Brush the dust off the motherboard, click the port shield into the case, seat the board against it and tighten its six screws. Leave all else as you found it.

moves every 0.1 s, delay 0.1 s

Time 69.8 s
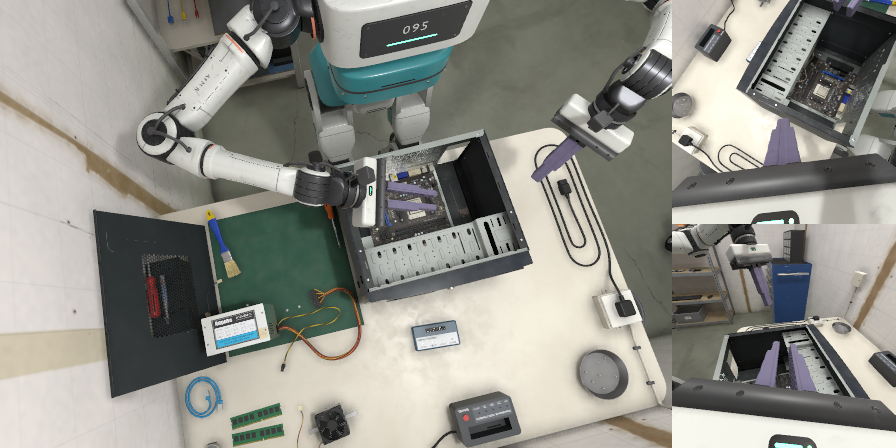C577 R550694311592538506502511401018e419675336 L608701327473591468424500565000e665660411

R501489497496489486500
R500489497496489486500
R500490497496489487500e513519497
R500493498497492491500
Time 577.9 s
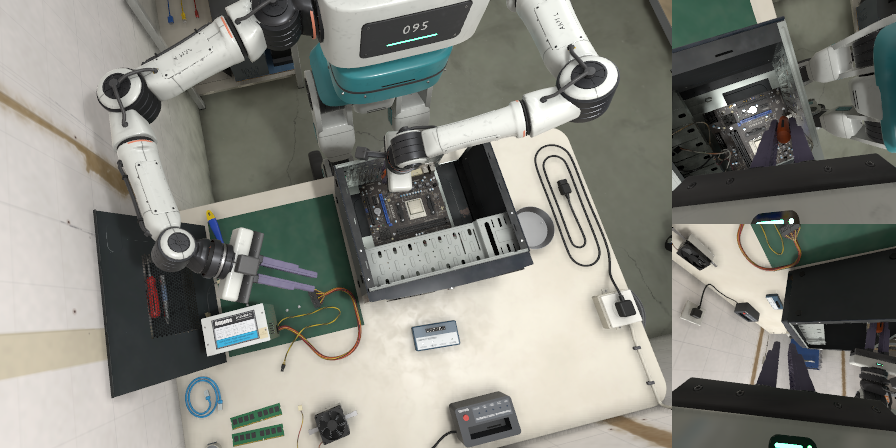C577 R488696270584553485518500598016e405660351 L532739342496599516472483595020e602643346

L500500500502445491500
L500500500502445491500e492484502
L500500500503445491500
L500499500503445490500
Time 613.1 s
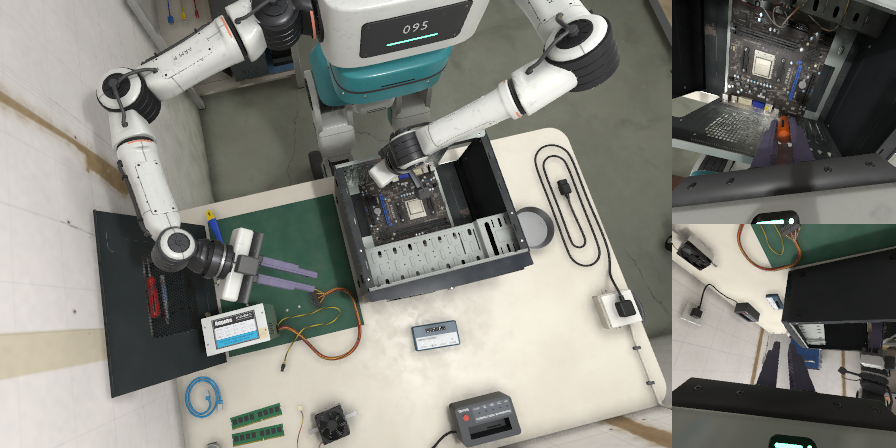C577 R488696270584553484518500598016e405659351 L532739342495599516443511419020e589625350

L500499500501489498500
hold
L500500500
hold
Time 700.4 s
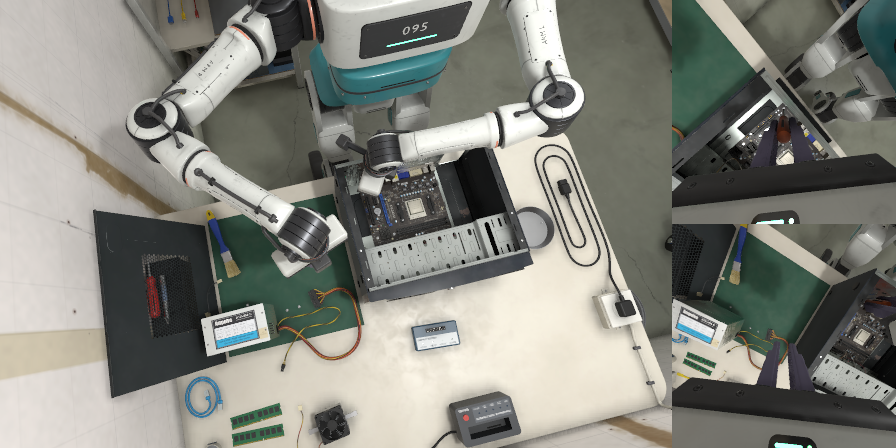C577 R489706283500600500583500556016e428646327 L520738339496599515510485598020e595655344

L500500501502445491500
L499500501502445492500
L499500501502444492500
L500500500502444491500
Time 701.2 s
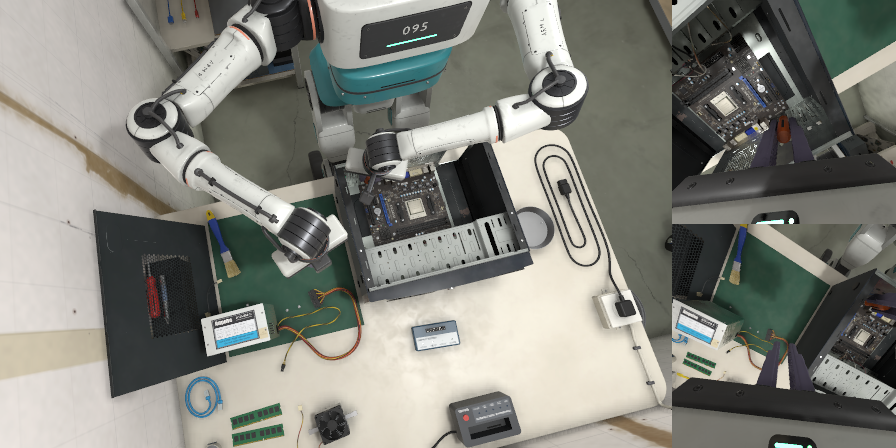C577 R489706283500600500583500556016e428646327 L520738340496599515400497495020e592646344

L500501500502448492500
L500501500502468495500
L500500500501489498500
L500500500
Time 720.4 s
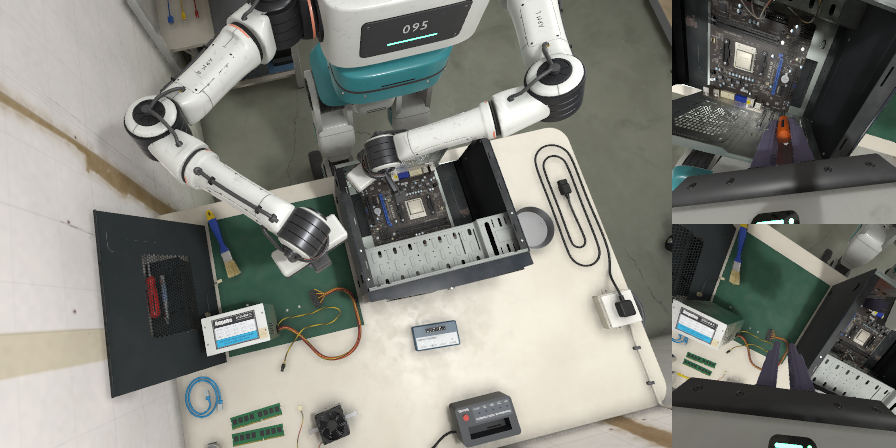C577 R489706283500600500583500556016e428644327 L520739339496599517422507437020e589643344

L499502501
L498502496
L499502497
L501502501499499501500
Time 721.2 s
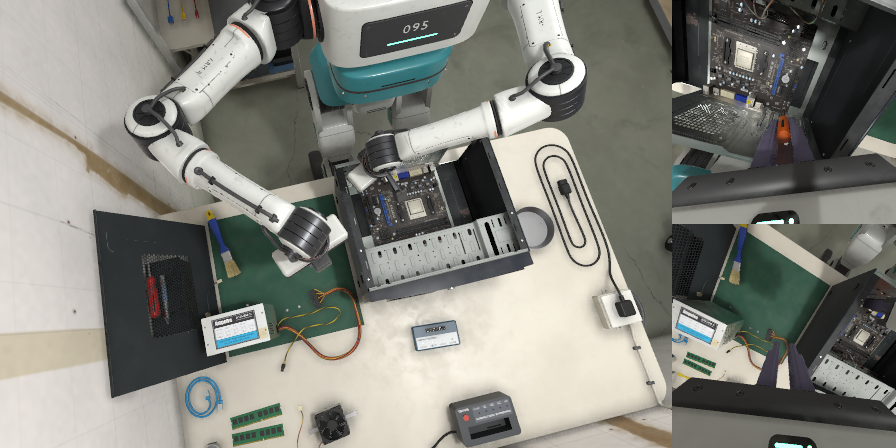C577 R489706283500600500583500556016e428644327 L520739340496599515423507436020e589643344

hold
L503502500499501500500
L504502501
L500502501
L495502501
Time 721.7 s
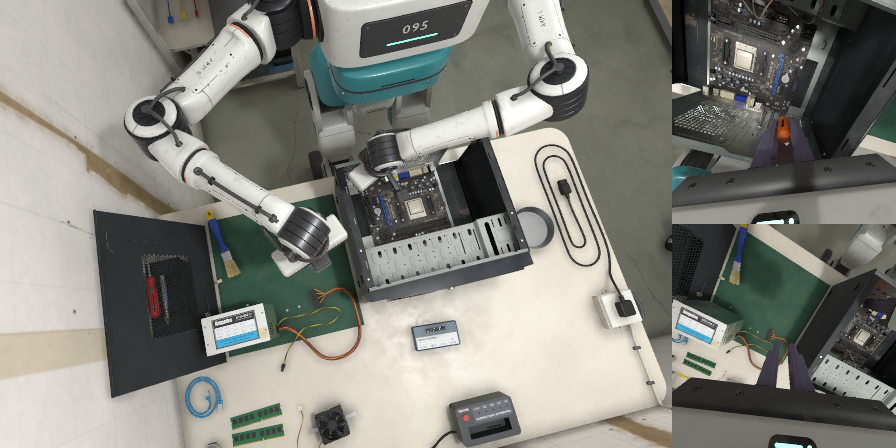C577 R489706283500600500583500556016e428644327 L520739340495599515423505437020e590642344

L498502499500501499500
L504502497
L502502501
L498502504
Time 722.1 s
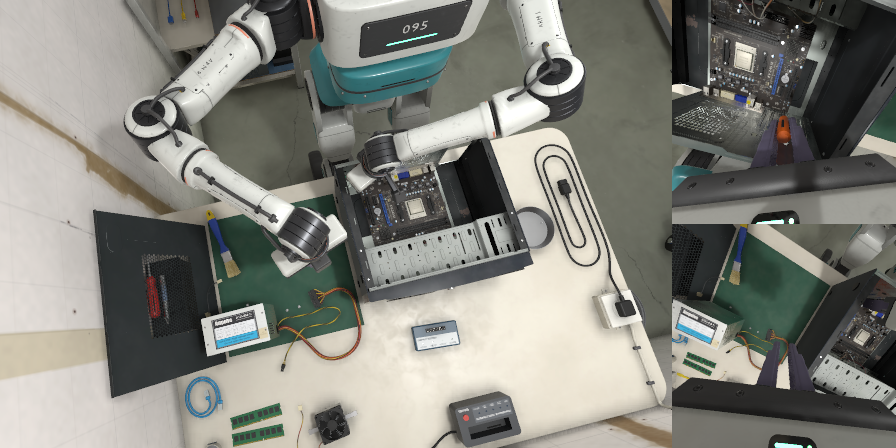C577 R489706283500600500583500556016e428644327 L520739339495599516423506437020e590643344

L497502503
L500502500
L501502499501501501500
hold
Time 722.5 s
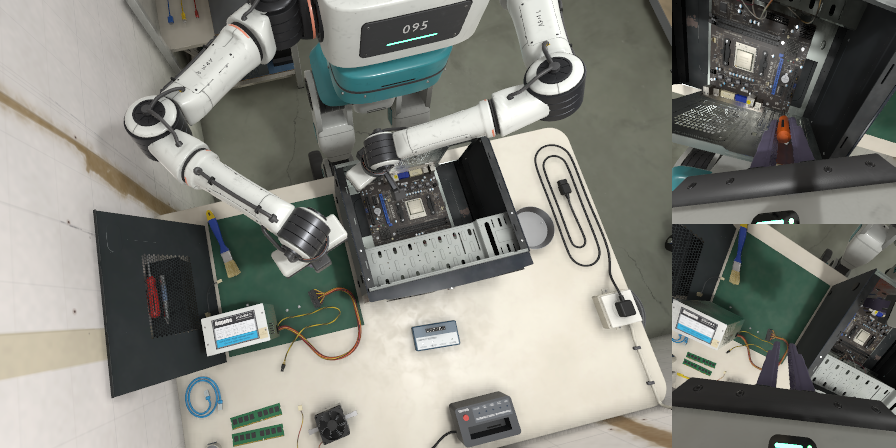C577 R489706283500600500583500556016e428644327 L519739340496599515422507437020e589643344

hold
L500502500
hold
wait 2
L499502497
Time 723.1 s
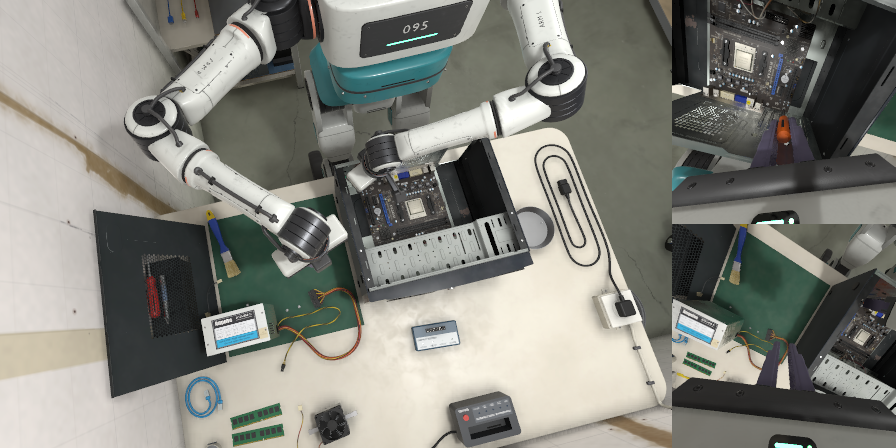C577 R489706283500600500583500556016e428644327 L520739340496599515422507438020e589643344

L498502496500499500500
L501502500499499500500
L504502505
L500502502
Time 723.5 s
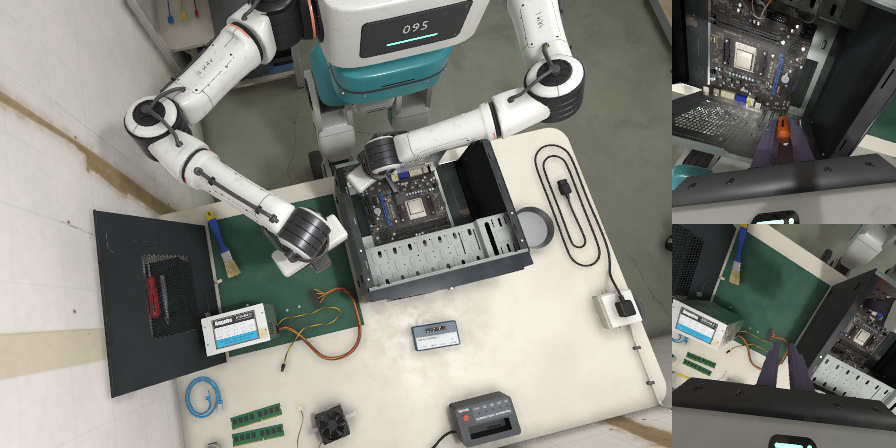C577 R489706283500600500583500556016e428644327 L520739340495599514423505437020e590642344

L496502498
L499500498
L505500500
L504500501499499501500
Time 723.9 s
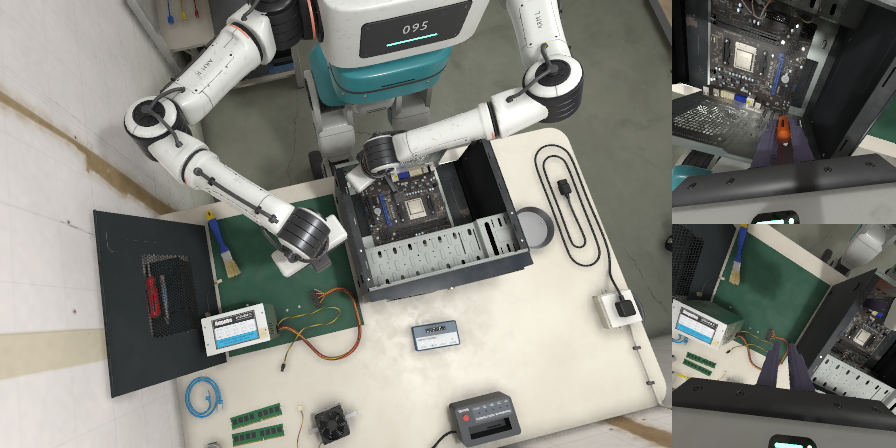C577 R488706283500600500583500556016e428644327 L520740340496599515422506437020e590643344

L500500500
L498500499
hold
hold
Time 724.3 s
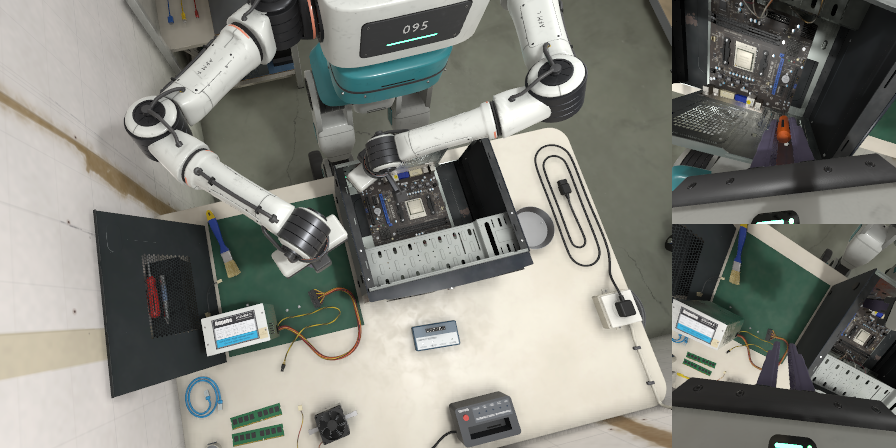C577 R489706283500600500583500556016e428644327 L520740340496599516423507437020e589643344

hold
L500501500499522503500
L500501501498545507500
L501502501498553509500
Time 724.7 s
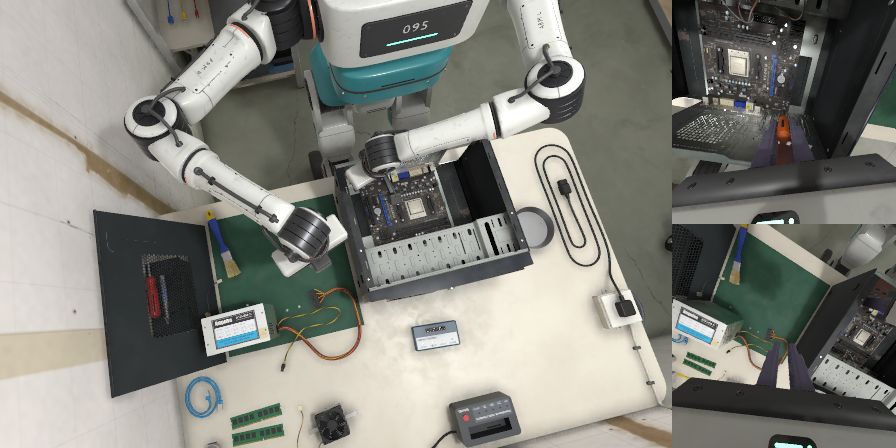C577 R489706283500600500583500556016e428644327 L520740340497599515406502465020e590645344

L501502500498553509500
L500502500498553508500
L500502500498553508500
L501502500498554509500
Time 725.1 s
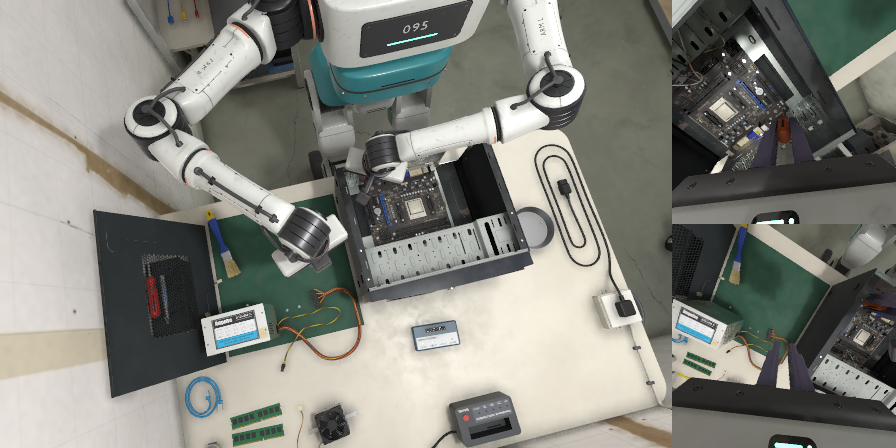C577 R489706283500600500583500556016e428644327 L520740340497599515410490543020e592650344

L501502500498554509500
L501502500498553508500e503506500
L500502500498553508500
L500502500498554508500
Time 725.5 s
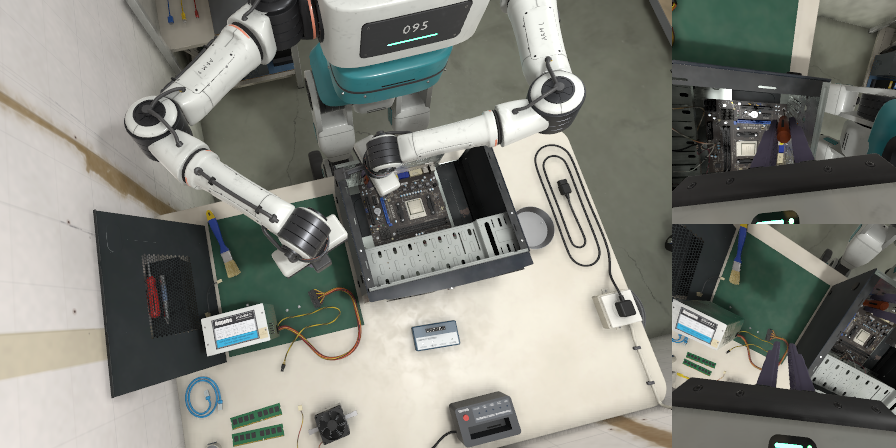C577 R489706283500600500583500556016e428645327 L520740340496599515471484594020e594653343

L500502500498554508500
L500502500498553509500
L500502499498553509500
L500502500498554508500
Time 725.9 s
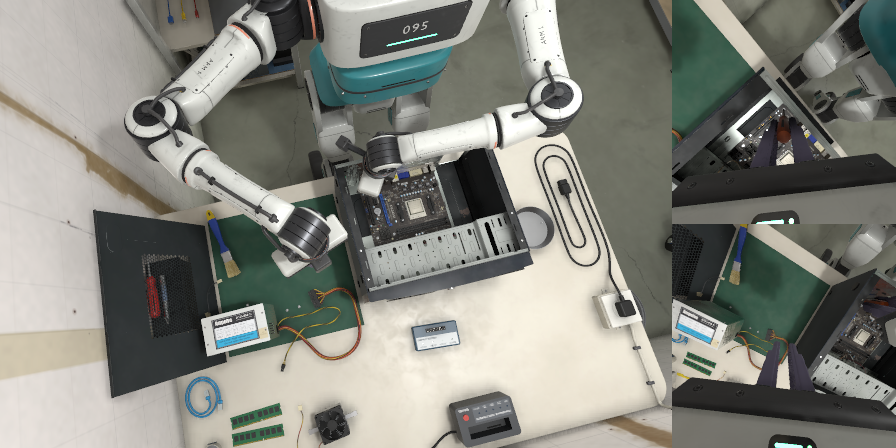C577 R489706283500600500583500556016e428645327 L520740339496599515550489586020e594657343

L500502500498554508500
L500502500498553508500
L500502500498553508500
L500502500498554508500
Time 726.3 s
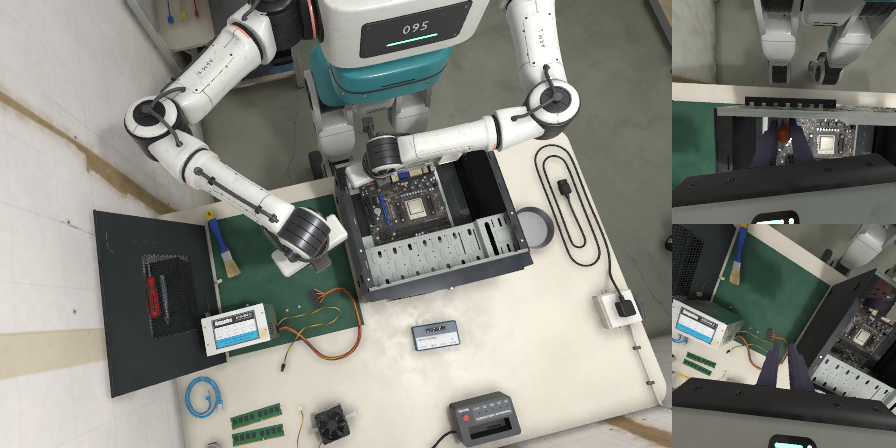C577 R489706283500600500583500556016e428645327 L520740339496599516597500522020e595659344

L500502500498554508500
L500502500498553508500e499502500
L500502500498553508500
L500502500497554508500
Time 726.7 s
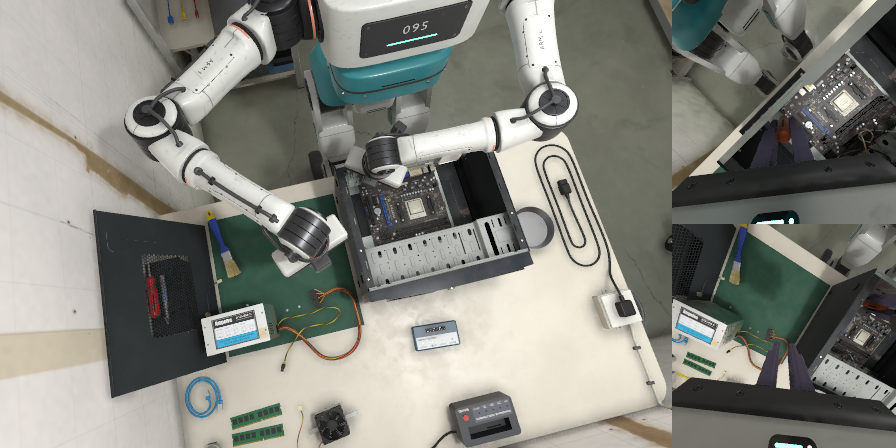C577 R489706283500600500583500556016e428645327 L520740339496599516583512445020e595661344

L500501501497550508500
L500502500498531505500
hold
hold
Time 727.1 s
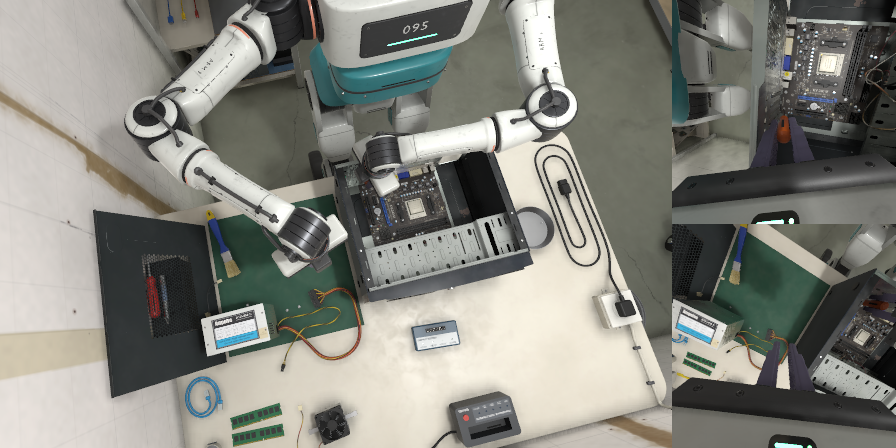C577 R489706283500600500583500556016e428645327 L520740339496599516547516413020e595662344

hold
L500501500500491498500
L500501500500482497500
L500499500500485498500
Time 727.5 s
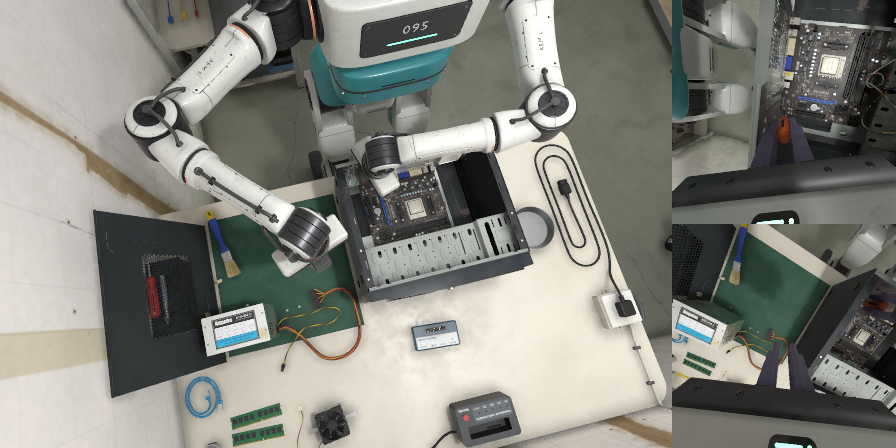C577 R489706283500600500583500556016e428645327 L519740339496599515558515420020e595662344

L500498500500492499500
L500496500500494499500
L500496500500495499500
hold
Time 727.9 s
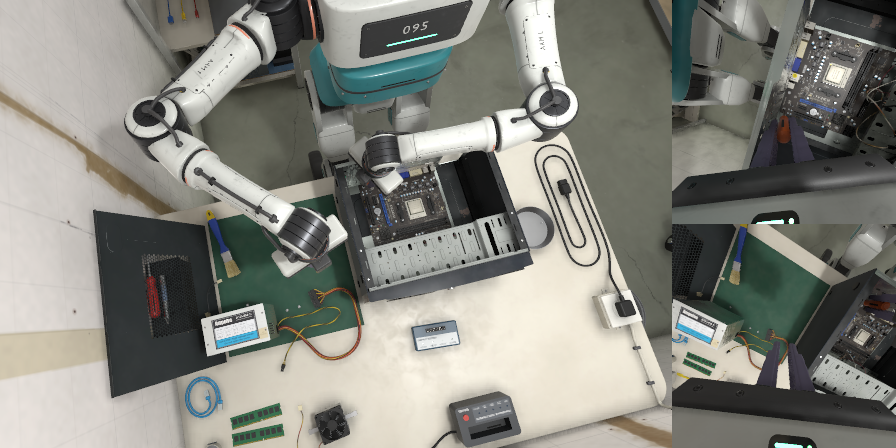C577 R489706283500600500583500556016e428645327 L520739339496599515566514426020e595661344

hold
hold
L500500500501477496500
L500500499502453493500
L500500499502445492500
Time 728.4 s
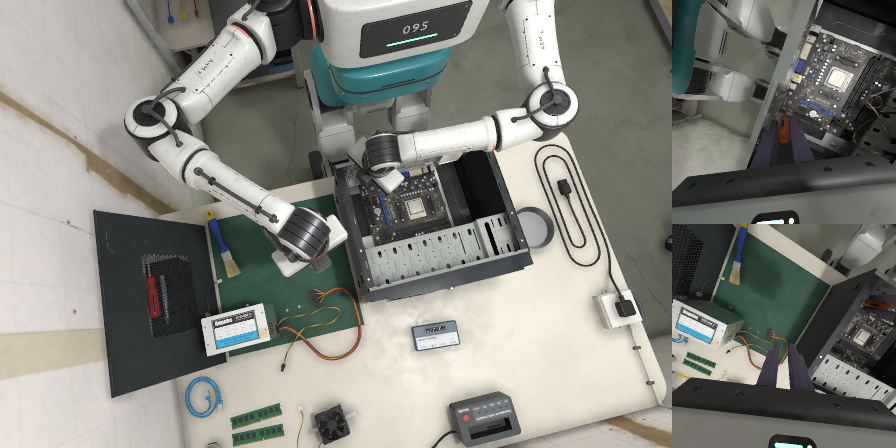C577 R489706283500600500583500556016e428645327 L519739339497599515588510454020e595660344

L501500500502445492500
Re500500500 L501500501502445492500e500492500
L501500500502445491500
L500500500502445491500
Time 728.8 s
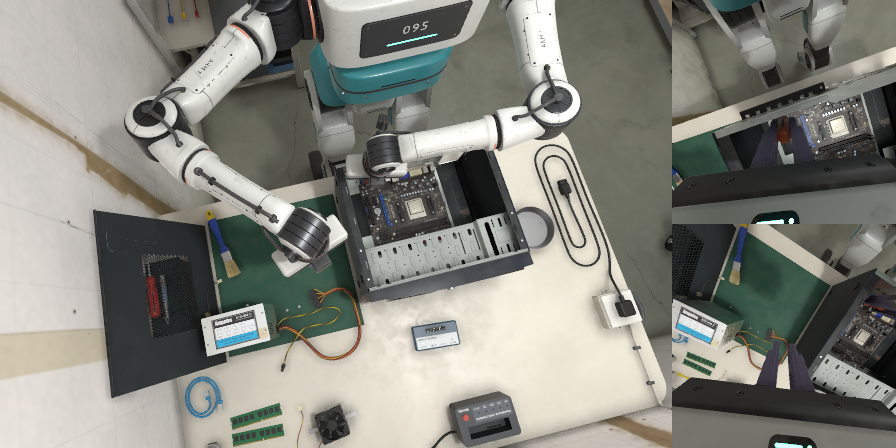C577 R489706283500600500583500556016e428645327 L520739339496599515597500525020e594657343

L500500500502445492500
L500500501502445492500
L501499501502445492500
L500499501502445492500
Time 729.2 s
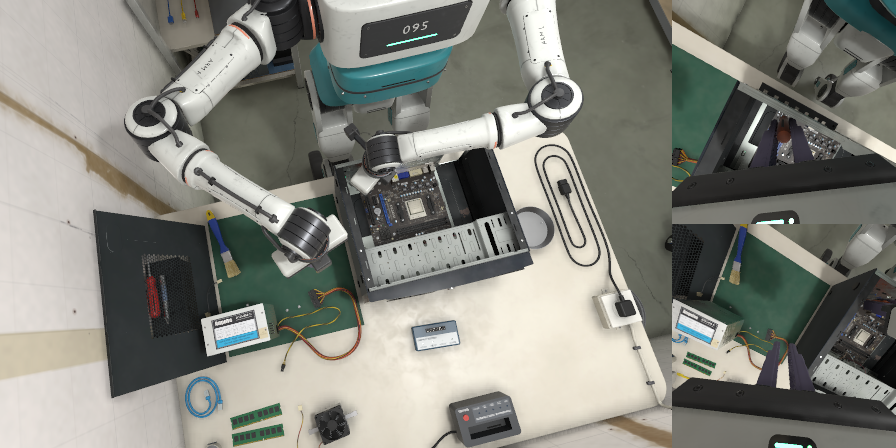C577 R489706283500600500583500556016e428645327 L520739339496599515535487593020e594655343

L500500500502444492500e497490500
L500500500502444491500
L500499500502445491500
L500500501502445492500
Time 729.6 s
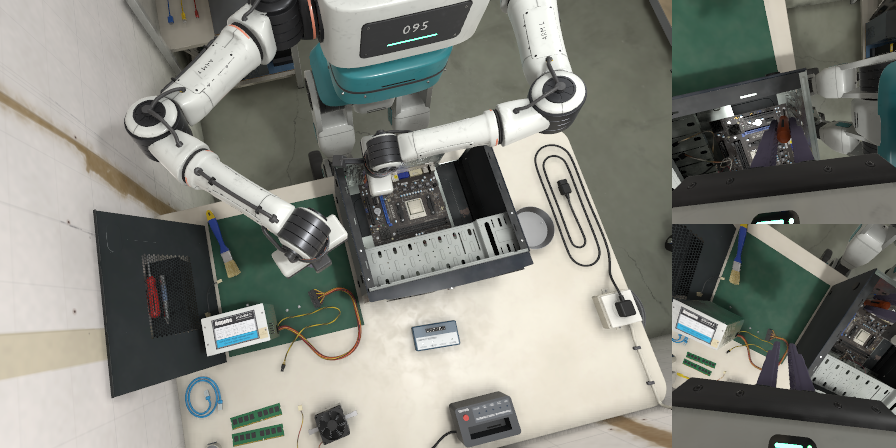C577 R489706283500600500583500556016e428645327 L520739340497599515462484591020e593651344

L499500501502445492500
L500500501502445491500
L499499500502445491500
L499500500502445492500
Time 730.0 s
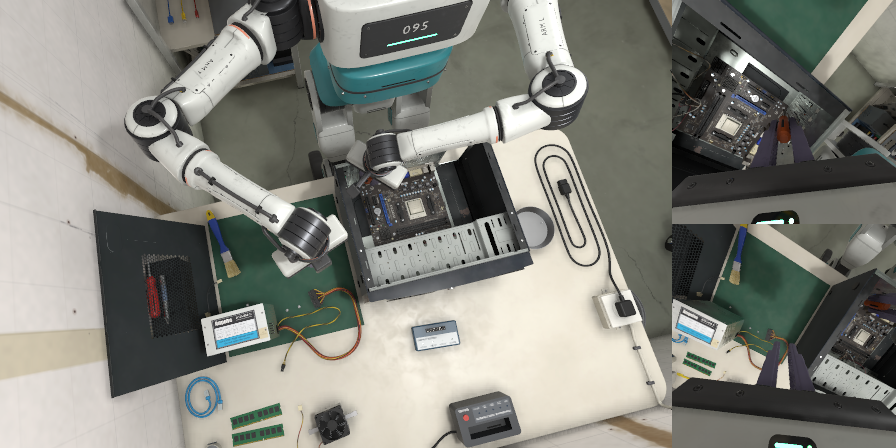C577 R489706283500600500583500556016e428645327 L520739340496599515406492532020e592647344

L499500500502445492500e494486502
L500500500502445491500
L500501499502448492500
L500501499501468495500
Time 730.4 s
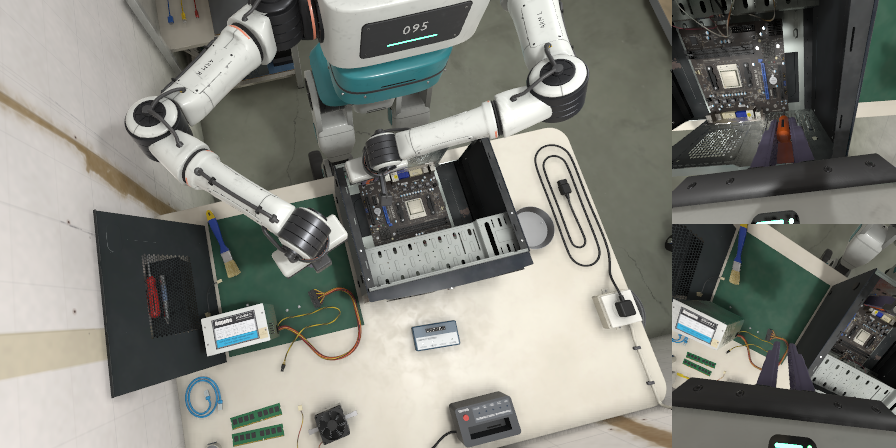C577 R489706283500600500583500556016e428645327 L519739340496599515413504451020e589641345

L500500500501489498500
hold
hold
L500502500
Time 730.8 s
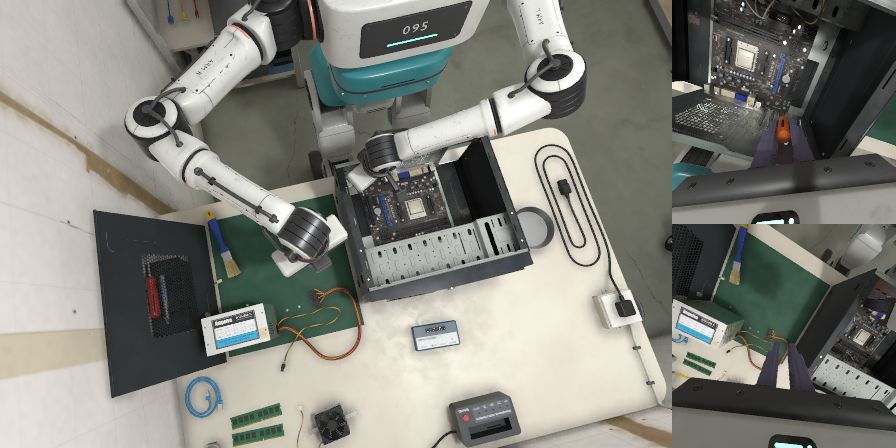C577 R489706283500600500583500556016e428645327 L520739340496599516424507436020e589641345

L500503500
L498502502
L497502504499501500500
L500502499
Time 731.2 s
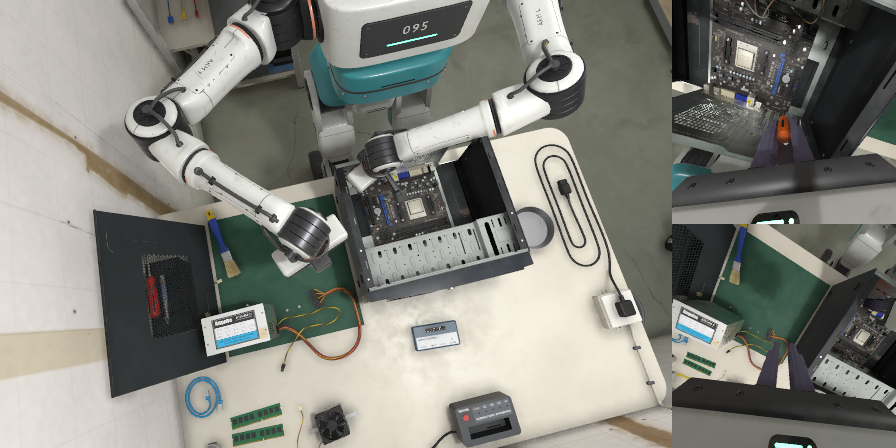C577 R489706283500600500583500556016e428645327 L519739340497599515424507436020e588641345

L503502494
L503502498
L501502505
L499502501499501500500
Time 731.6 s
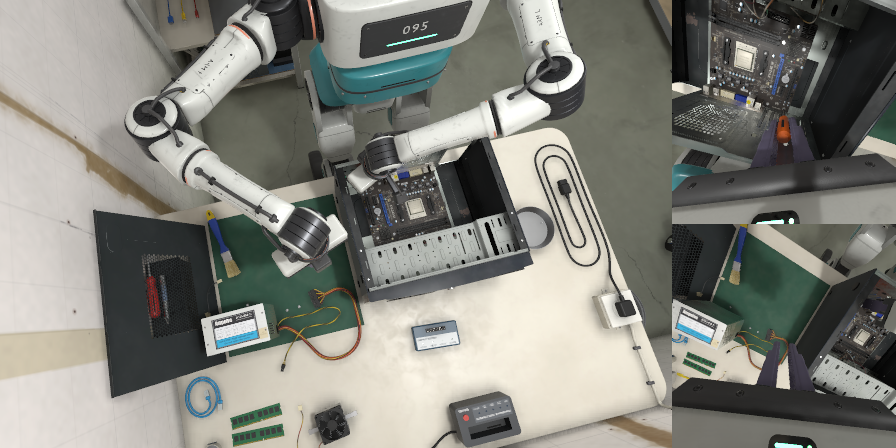C577 R489706283500600500583500556016e428645327 L520739340496599515423507436020e589641345

L498502495
L499502497
L500502501
L501502502
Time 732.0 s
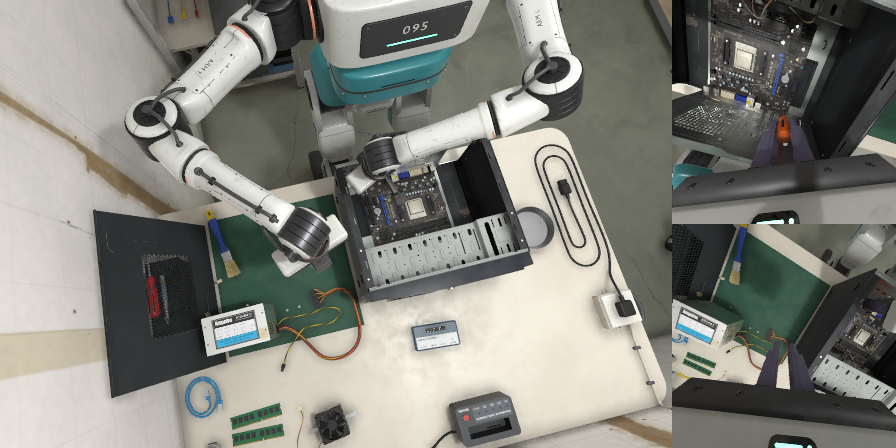C577 R489706283500600500583500556016e428645327 L519739339496599516423508437020e588642345

hold
hold
hold
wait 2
L503502500
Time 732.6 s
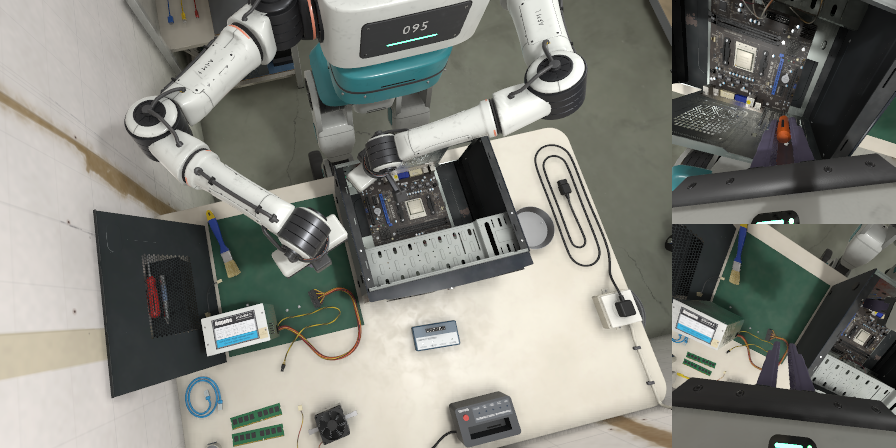C577 R489706283500600500583500556016e428645327 L520739340496599515423507437020e589641345

L504502501
L500502501
L495502501500500498500
L498501499
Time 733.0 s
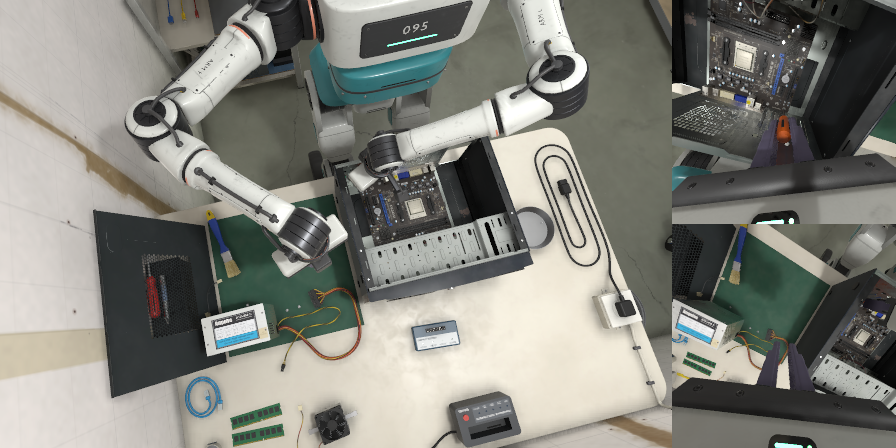C577 R489706283500600500583500556016e428645327 L519740340497599515423507437020e588641345

L504500498
L503500500500499501500
L498500504
L497500503
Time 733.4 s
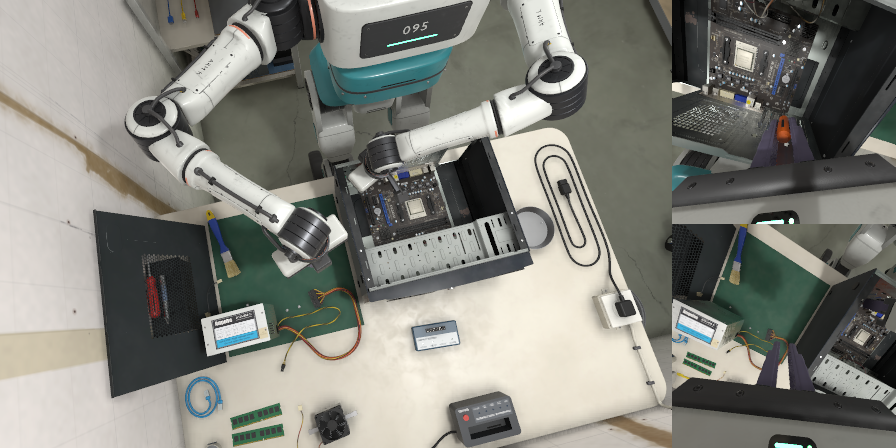C577 R489706283500600500583500556016e428645327 L520740340496599515424507436020e588641345

L500500500
L501500498
hold
hold
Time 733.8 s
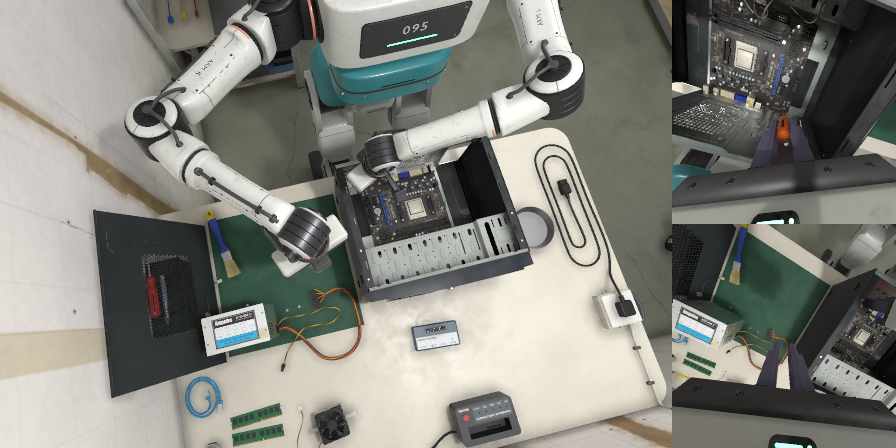C577 R489706283500600500583500556016e428645327 L520740340496599516423507436020e588641345

L500500500
L500500500500501500500
L500501500499517503500
L501501501498538506500
L501501501498548508500
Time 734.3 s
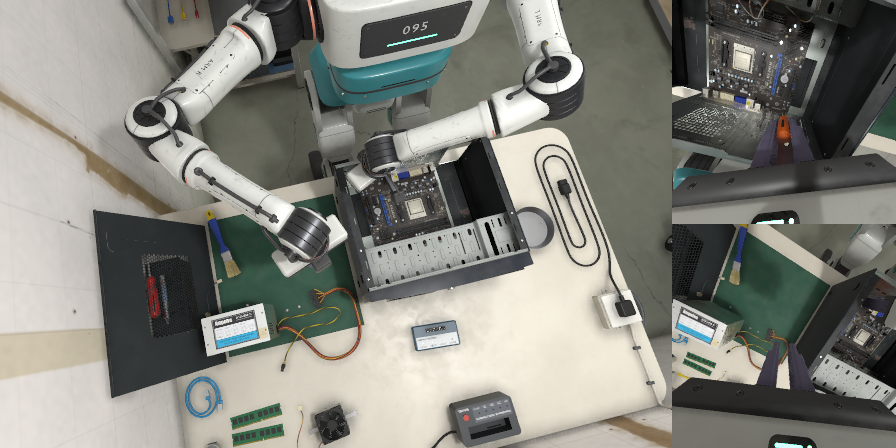C577 R489706283500600500583500556016e428645327 L519740340496599515413504451020e589643344

L501502500498550508500
L501502500499551508500
L501502500499551508500
L501502500498551508500
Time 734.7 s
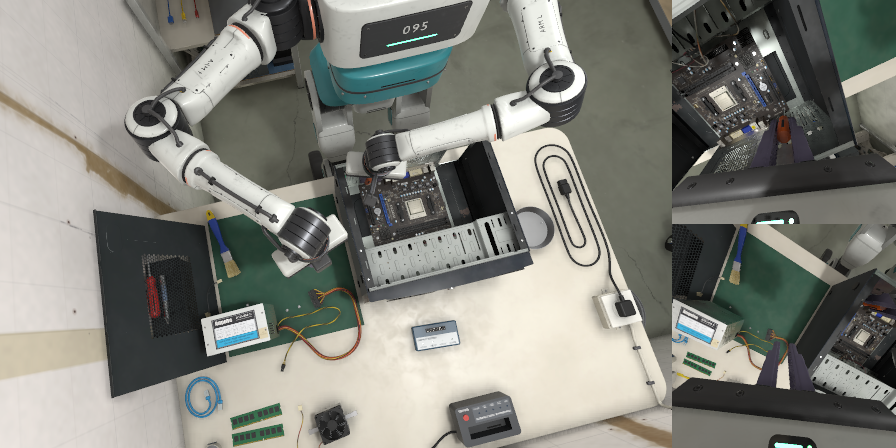C577 R489706283500600500583500556016e428645327 L520740340496599515404492525020e592648344

L501502500498551508500
L500502500498551508500
L500502500498551508500
L500502500498551508500
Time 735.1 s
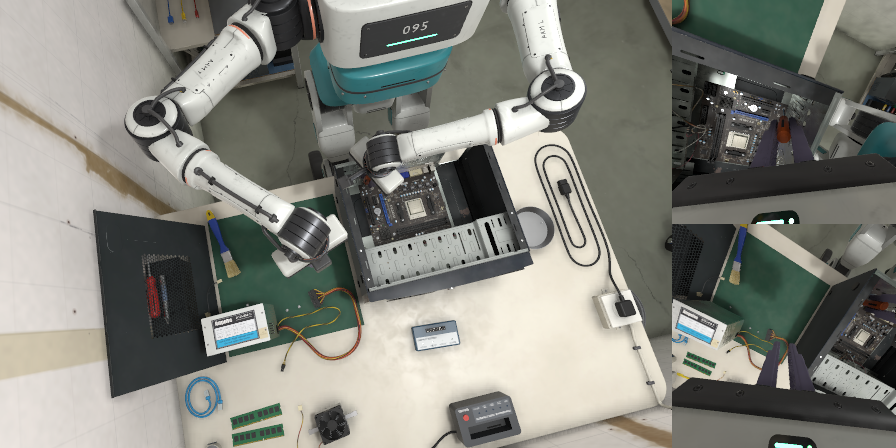C577 R489706283500600500583500556016e428645327 L520740340496599515450485586020e593652344

L501501499499549508500
L500501499499533505500
L500501500500513502500
hold
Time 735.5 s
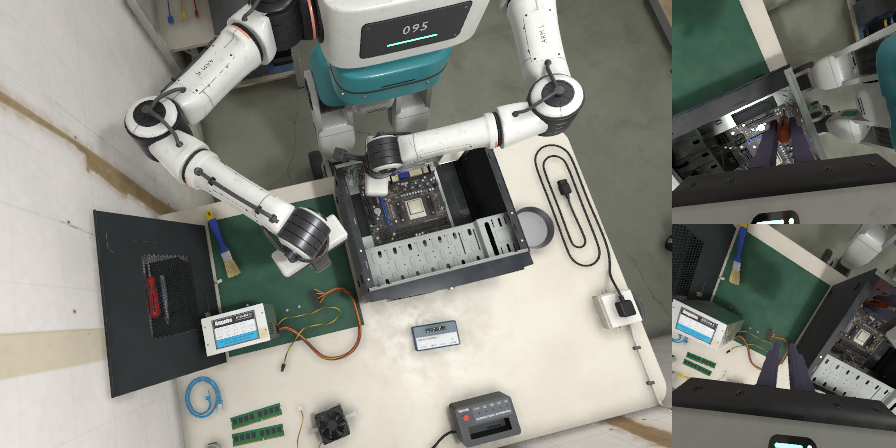C577 R489706283500600500583500556016e428645327 L520740339496599516507485599020e594655343

L500501500500500500500
L500501500500501500500
L500501500499514502500
L500502500499529504500
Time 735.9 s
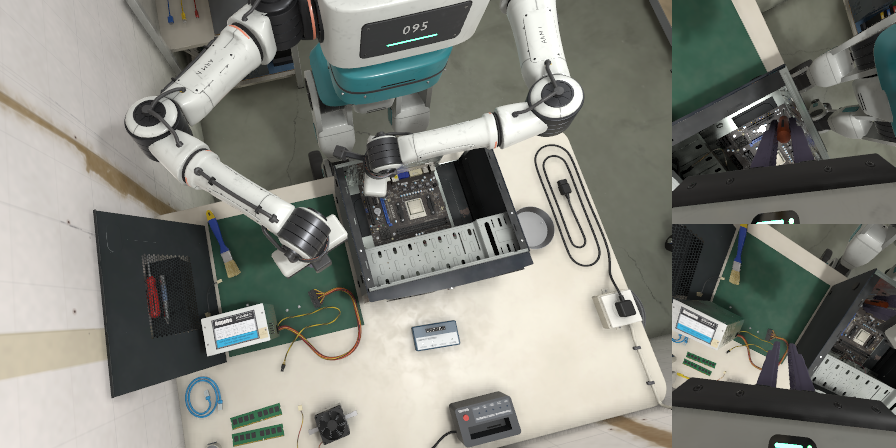C577 R489706283500600500583500556016e428645327 L520740339496599516517485597020e594655343

L500502500499524504500
L500502500499510502500
hold
hold
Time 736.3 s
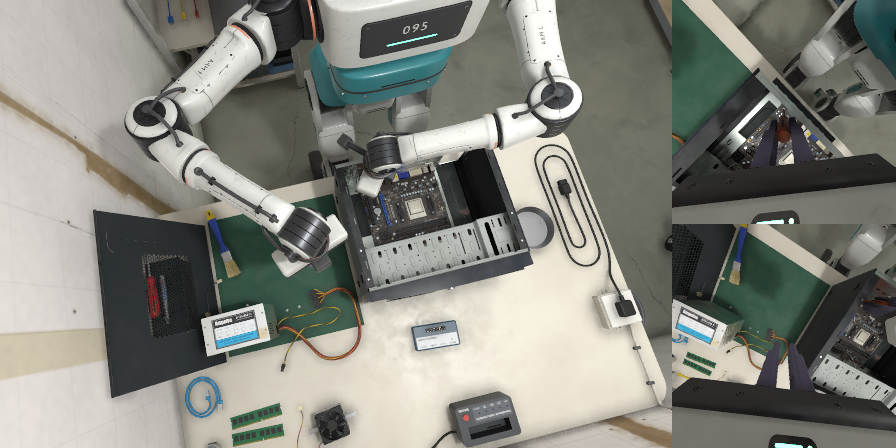C577 R489706283500600500583500556016e428645327 L520740339496599515538487592020e594656343

L500502500499517502500e499499500
L500502500499532505500
L500502500499523504500
L500502500500508501500
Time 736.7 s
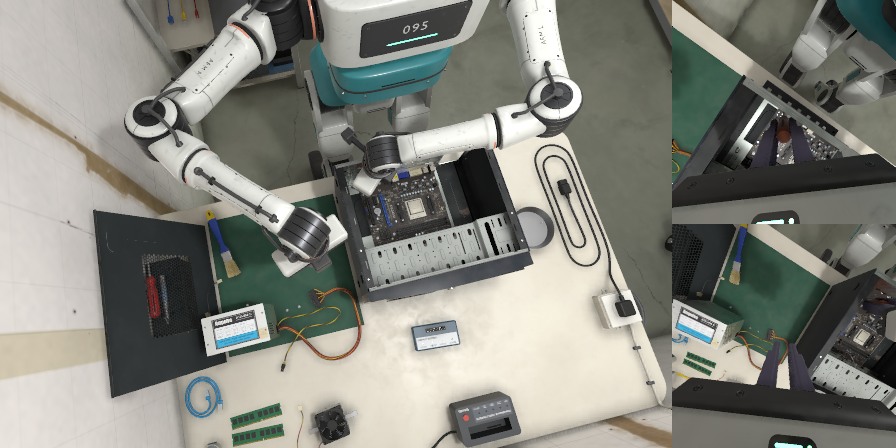C577 R489706283500600500583500556016e428645327 L520740339496599516562490577020e594656343

hold
hold
L500502500499517503500
L500502500499532505500
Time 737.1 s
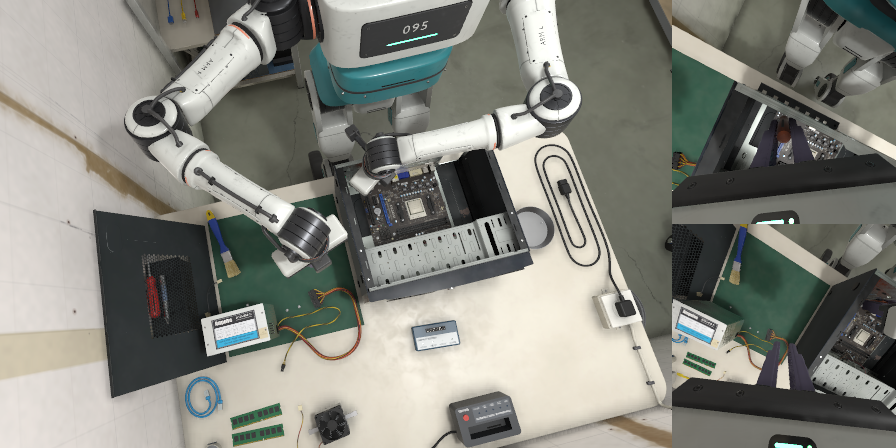C577 R489706283500600500583500556016e428645327 L520740339496599516567491573020e594657343

L500502500499523504500
L500502500499508501500
hold
hold
